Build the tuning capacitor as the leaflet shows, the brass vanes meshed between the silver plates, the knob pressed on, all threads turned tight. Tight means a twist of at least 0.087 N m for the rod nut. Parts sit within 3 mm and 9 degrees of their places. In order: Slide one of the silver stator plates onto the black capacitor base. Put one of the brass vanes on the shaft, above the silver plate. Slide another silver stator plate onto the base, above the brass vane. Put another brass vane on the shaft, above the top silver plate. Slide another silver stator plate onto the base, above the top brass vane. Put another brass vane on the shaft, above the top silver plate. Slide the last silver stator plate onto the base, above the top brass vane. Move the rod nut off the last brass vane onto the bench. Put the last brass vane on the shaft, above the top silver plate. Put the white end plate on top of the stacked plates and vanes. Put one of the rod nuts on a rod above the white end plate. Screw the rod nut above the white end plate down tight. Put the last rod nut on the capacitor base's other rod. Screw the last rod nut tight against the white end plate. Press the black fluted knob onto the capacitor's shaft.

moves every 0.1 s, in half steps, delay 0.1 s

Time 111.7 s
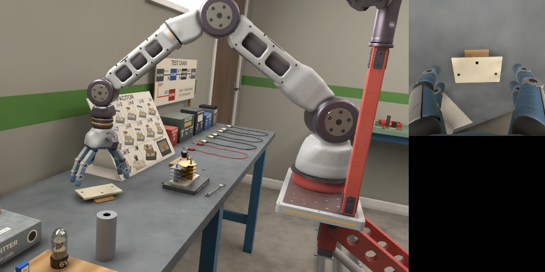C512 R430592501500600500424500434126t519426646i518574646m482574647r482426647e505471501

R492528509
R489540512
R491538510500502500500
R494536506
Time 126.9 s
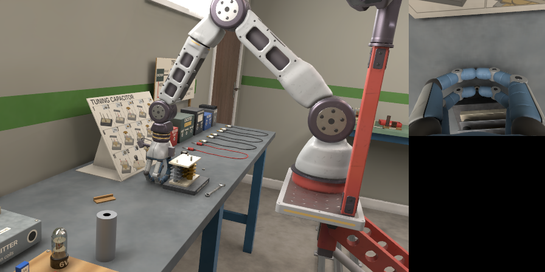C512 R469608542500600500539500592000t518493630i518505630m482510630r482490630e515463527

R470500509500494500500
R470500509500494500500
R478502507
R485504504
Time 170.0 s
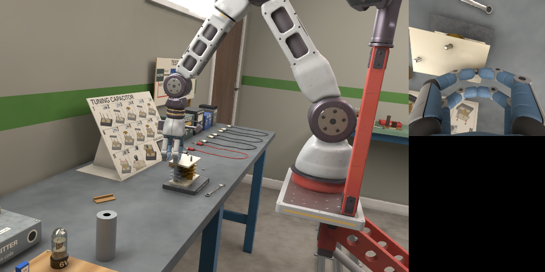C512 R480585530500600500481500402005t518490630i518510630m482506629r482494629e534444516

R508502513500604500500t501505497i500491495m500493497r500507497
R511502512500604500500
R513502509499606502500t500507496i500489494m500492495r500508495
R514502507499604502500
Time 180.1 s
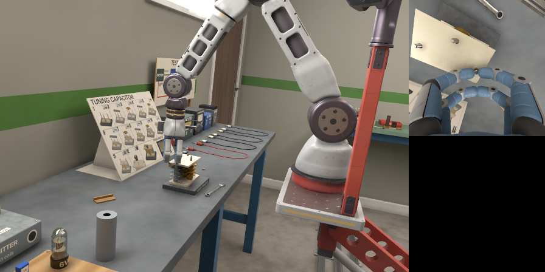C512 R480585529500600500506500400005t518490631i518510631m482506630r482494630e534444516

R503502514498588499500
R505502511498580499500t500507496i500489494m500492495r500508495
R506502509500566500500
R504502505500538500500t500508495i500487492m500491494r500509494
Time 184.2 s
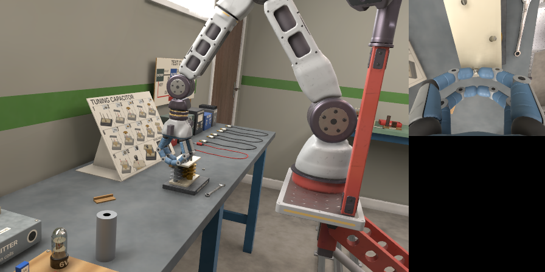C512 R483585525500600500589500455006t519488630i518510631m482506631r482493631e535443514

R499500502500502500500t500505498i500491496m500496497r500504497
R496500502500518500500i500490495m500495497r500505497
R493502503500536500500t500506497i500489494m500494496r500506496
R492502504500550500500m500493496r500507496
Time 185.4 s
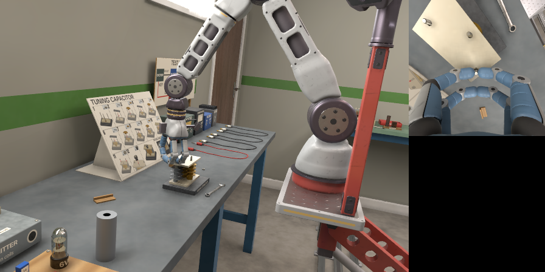C512 R481585527500600500551500414004t519489631i518510631m482506629r482494629e534444515

hold
R499502502500502500500t500511493i500482488m500486491r500514491
R498502503498516499500t499512492i500481487m500485490r500515490
R497502505498532499500
R497502508500544500500t500513491i500480486m500484489r500516489
R497502508501550503500
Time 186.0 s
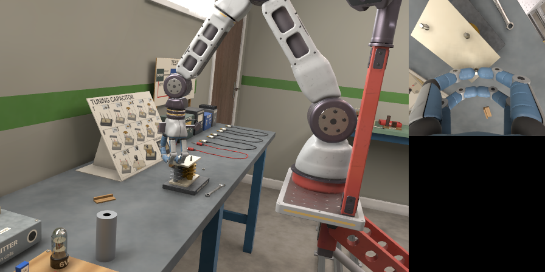C512 R481585528501600500541500409004t518489631i518510631m482506629r482494629e534444515

R497502508499548502500t500514490i500478484m500483487r500518487
R500502507500540500500
R499502504500526500500i500477483m500481486r500519486
R501502503500514500500t501515489i500476482
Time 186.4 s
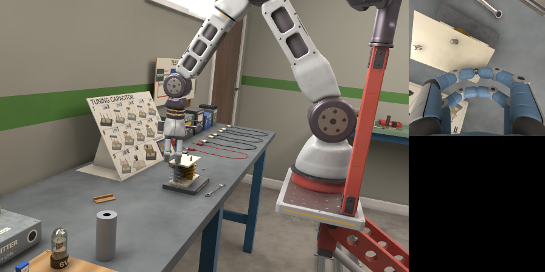C512 R480585529500600500509500400004t518490631i518510631m482506629r482494629e534444516

Rm500480485r500520485
Rt501516488i500475481m500479484r500521484
hold
Rt499517488i500474480m500478483r500522483
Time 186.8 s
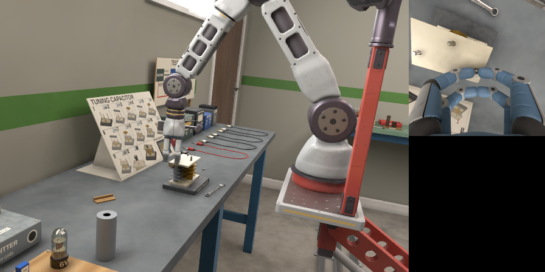C512 R480585529500600500502500400004t519490631i518510631m482506629r482494629e534444516

R502502501500504500500t499517487i500473479
R501502503500520500500i500473478m500478482r500522482
R501502506500538500500t499518486i500472477r500523481
R502502508500548500500i500471477m500477482
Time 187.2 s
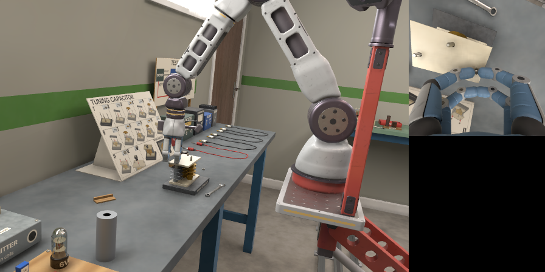C512 R480585530500600500496500400004t519490631i518510631m482505629r482495629e534444516

R502502508499548502500t500519485i500471476m500476481r500524480
R501502506499534502500i500470475m500476480
R501502503500518500500t501520484i500469474m500475479r500525479
hold
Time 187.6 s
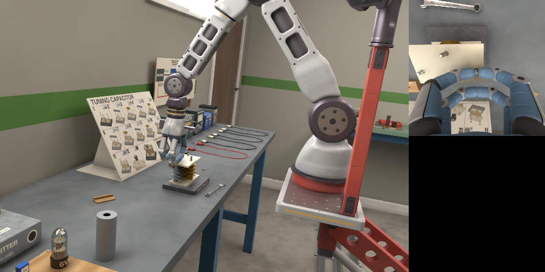C512 R481585531500600500466500406004t519490631i518510631m482505629r482495629e534444517

R502502501500502500500t499521483i500469473m500475478r500526478
hold
hold
R502502504500520500500
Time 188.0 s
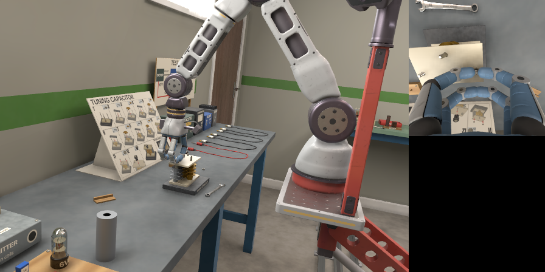C512 R481585531500600500463500407004t520490631i518510632m482505629r482495629e534444517

R504502505500542500500
R506502506500552500500
R506502506500548500500
R505502503500534500500
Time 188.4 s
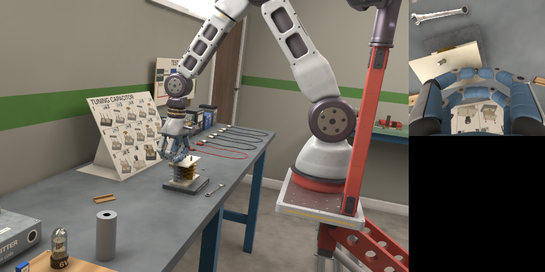C512 R481584532500600500442500418004t519490631i518510632m482505629r482495629e534444518

R503502502500518500500
hold
hold
R503502502500522500500
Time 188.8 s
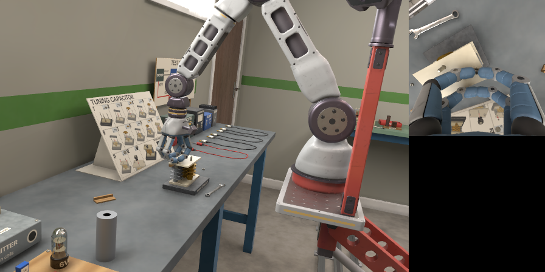C512 R482585533500600500430500429004t519490631i518510632m482505629r482495629e534444518

R505502503500542500500
R507502504500550500500
R508502503502548501500
R506502502502536501500
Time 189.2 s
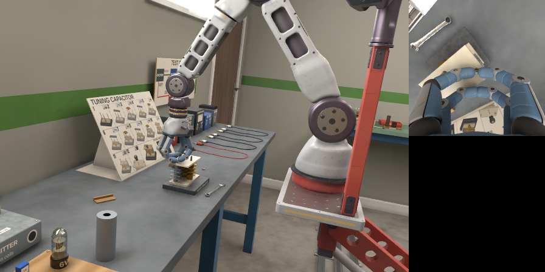C512 R482585533501600500418500443004t519490631i518510632m482505629r482495629e535444518

R504502501500518500500
hold
R500502500500502500500
hold
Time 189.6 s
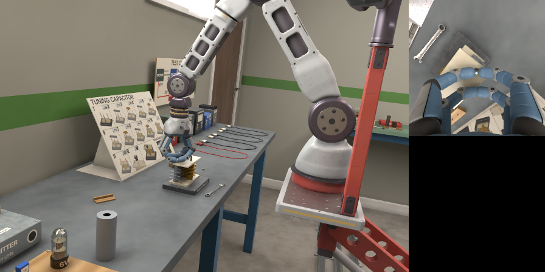C512 R483584534500600500408500461004t519490631i518510632m482505629r482495629e535444518

hold
R502502501500512500500
R503502502500524500500
R504502501500530500500
R504502501502528501500
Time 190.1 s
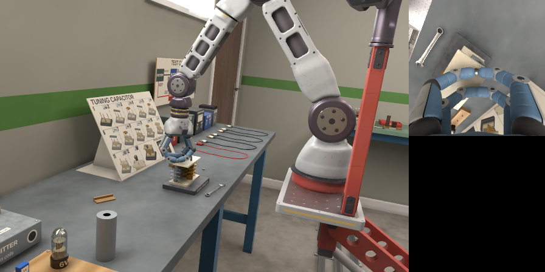C512 R484585534501600500404500471004t519490631i518510632m482505629r482495629e535444519

R504502501502520501500
R503502499500512500500
hold
hold
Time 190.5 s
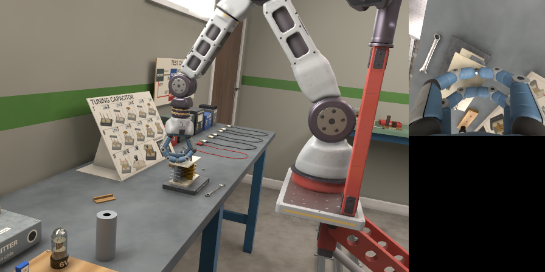C512 R484584534500600500402500483004t519490631i518510632m482505629r482495629e536443519

Rt499519484i501470475m500476480r500524480
R500502500500498500500t499514490i501478485m500483488r500518488
R500502500500496500500t500505497i500491496m500493497r500507497
R500502500502494501500t501500500i500500501m500499500r500501500
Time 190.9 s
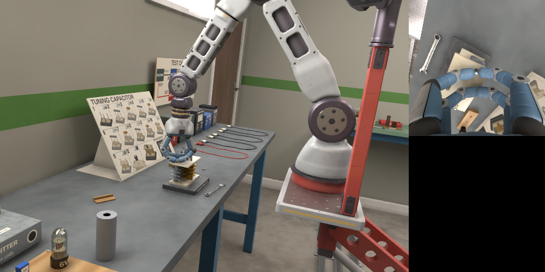C512 R484584534500600499402500482004t518490631i518510632m482505629r482495629e536443519

Rt501499500i500501500m500501500r500499500
hold
Rt500498500i500502500m500500499r500500499
Rt500496500i500504500m500502499r500498499
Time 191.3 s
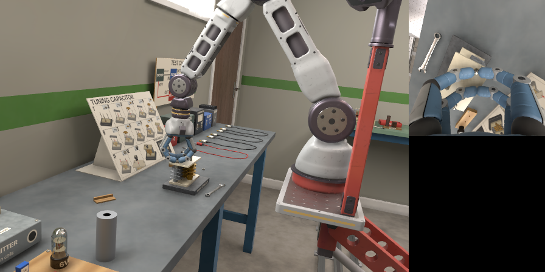C512 R484585534500600500402500480006t519489631i518511632m482507630r482493630e536443519

Rt500494500i500508500m500508500r500493500
Ri500507499m500509500r500492500
Rt500498499i500503499m500507501r500493501
Rm500504501
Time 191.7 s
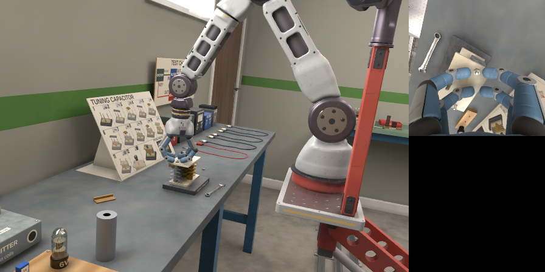C512 R484585534500600500402500480018t519483631i518517631m482514629r482487630e535443519

R500496500r500498501
R500484500
R502466501
R502446504
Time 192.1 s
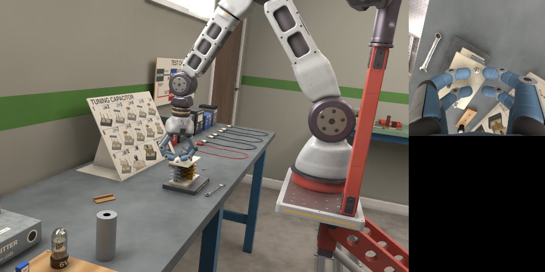C512 R484582534500600500402500480018t519483630i518517631m482516630r482484631e536443518

R506438509498502499500t499499500i500501500m500502500r500498500
R516456530498508499500
R528480555500518500500
R540498580500530500500
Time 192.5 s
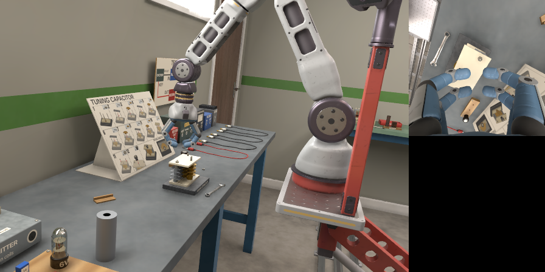C512 R487572538500600500401500484019t518483630i518518631m482517630r482483631e545438517

R549504596500538500500
R553510603501546498500
R554512602501550498500
R551526597500554500500
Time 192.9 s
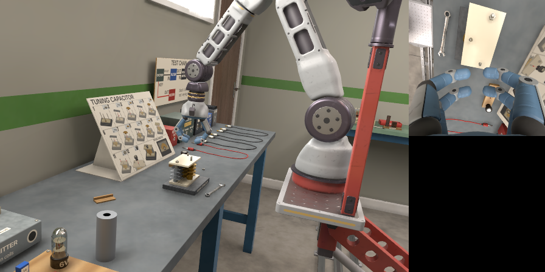C512 R497573558500600500401500514020t518482630i518518631m482518630r482482631e549438526

R548544590500556500500
R542566581501554498500
R536580572503550499500
R531582562503544499500
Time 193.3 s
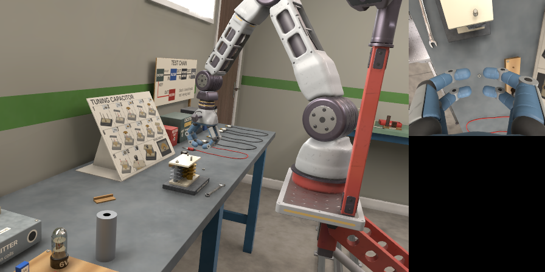C512 R506584577500600499414501551020t518482630i518518631m482518630r482482631e548442539

R529572553500534500500
R521554541500522500500
R513536528502514501500
R507522514
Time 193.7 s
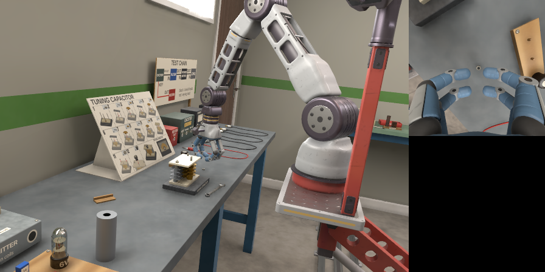C512 R511598587500600499427501569020t518482630i518518631m482518630r482482631e544452552

R506514509501504498500
R504506505
R501504503
R502502501
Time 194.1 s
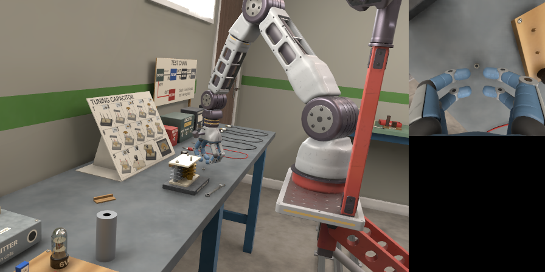C512 R512600589500600500429500571020t518482630i518518631m482518630r482482631e543454555

hold
hold
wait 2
R498512503500484500500
R495522504500466500500
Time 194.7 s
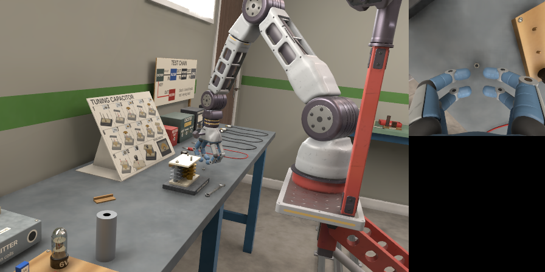C512 R512601589500600500429500571020t518482630i518518631m482518630r482482631e543454555

R495530504500460500500
R496528502502464501500
R499526502500476500500
R499518502t500502500i500498500m500499500r500502500
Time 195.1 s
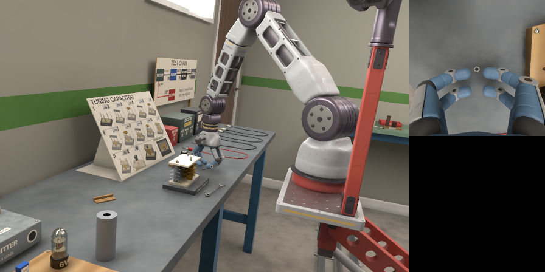C512 R512606589500600500414500551020t518482630i518518631m482518630r482482631e540458558

R499510502t500505500i500495500m500495500r500505500
Ri500495500
Rt500504500i500495500r500505500
Rt500503500i500495500m500495500r500505500
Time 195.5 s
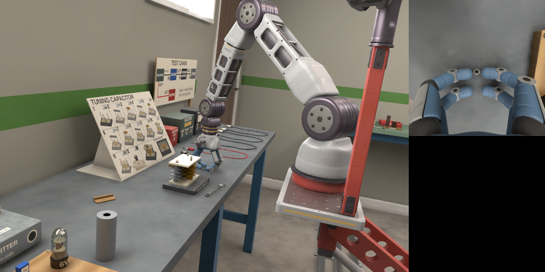C512 R511608590500600500412500547013t518486630i518515631m482515630r482485630e539460559

Ri500495500r500505500
Rt500503500i500495500m500495500r500505500
Rt500498500i500500501m500495500r500505500
Ri500501500m500495500r500505500
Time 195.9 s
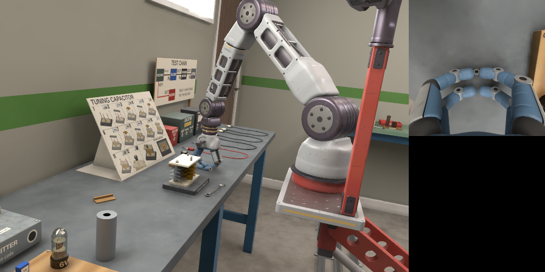C512 R511608590500600500412500547007t518489630i518511631m482510630r482490630e539460559

Rt500499500i500499500m500498500r500502500
Rt500503499i500496498m500498498r500502498
hold
hold
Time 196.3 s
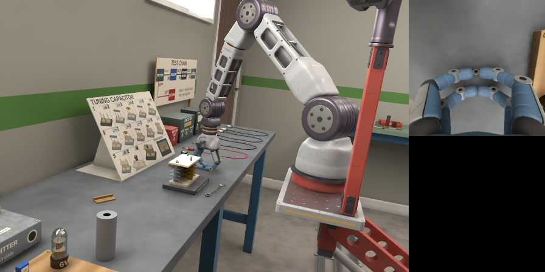C512 R511608590500600500412500547007t518488630i518511630m482507630r482493630e539460559

Ri500497499
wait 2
R501496498
R501486498
R501474498
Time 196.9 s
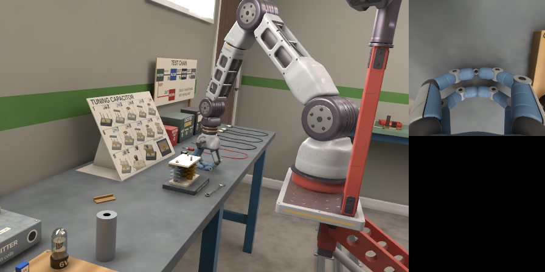C512 R511608590500600500412500547005t518489630i518510630m482507629r482493629e539460559

R498464499500498500500
R495452489500484500500
R488444478500464500500
R482440466500436500500
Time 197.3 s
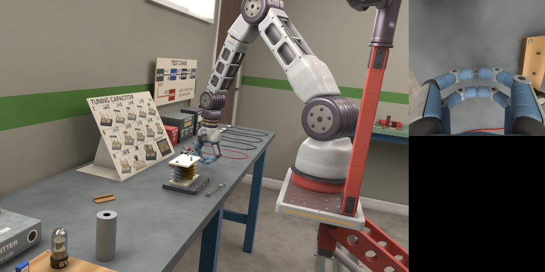C512 R511599588500600500408500540005t518489630i518510630m482507629r482493629e542455555

R479442459500414500500
R479446459500402500500
R480450462500400500500
R480454465500400500500
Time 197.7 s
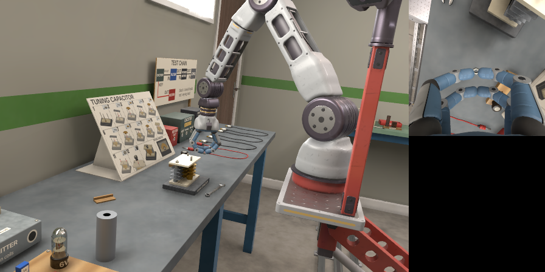C512 R507587580500600500402500479005t518489630i518510630m482507629r482493629e546447545

R482456466500400500500
R482460466501398498500
R483464464501398498500
R480470462500398500500
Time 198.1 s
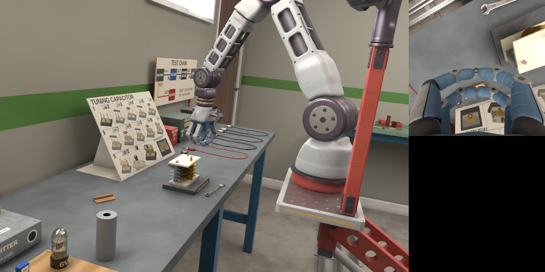C512 R503578573500600501442501419005t518489630i518510630m482507629r482493629e549441537

R479476459498400499500
R477484456500400500500
R475490452500400500500
R470494444500400500500
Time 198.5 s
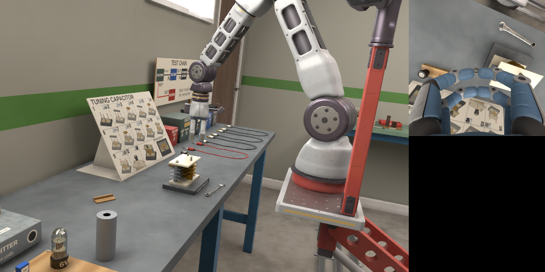C512 R498574564500600500511500401005t518489630i518510630m482507629r482493629e550439531

R466498439500402500500
R470502441500416500500
R475508452500436500500
R484516467500462500500
